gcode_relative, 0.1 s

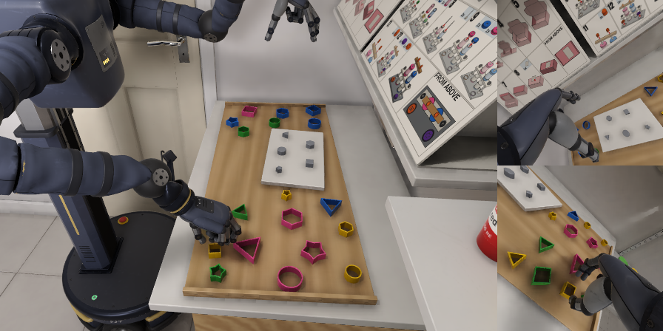R 420 -402 64, 0 0 -100, 100 7 0, 39, tips 15 20 124, 23 73 125, 6 73 125, -10 40 66, -22 39 60. L 610 0 379, 0 0 -100, -100 0 0, 96, tips 15 12 123, 23 -106 124, 6 -106 125, -10 -40 66, -21 -38 60. Base. Camera 488 -901 660, 1 79 -62, 100 -1 0

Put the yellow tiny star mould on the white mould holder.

T1 G91 G1 X-0.1 Y0.1 Z-5.5 A0.0 B0.0 C0.0 S22.4
T1 M100 (thumb) 1.1 13.8 -3.0
T1 M100 (index) -1.0 -7.2 -1.0
T1 M100 (middle) 0.0 -6.3 -2.0
T1 M100 (ring) 0.0 0.0 -2.0
T1 M100 (little) 0.8 0.0 -2.1
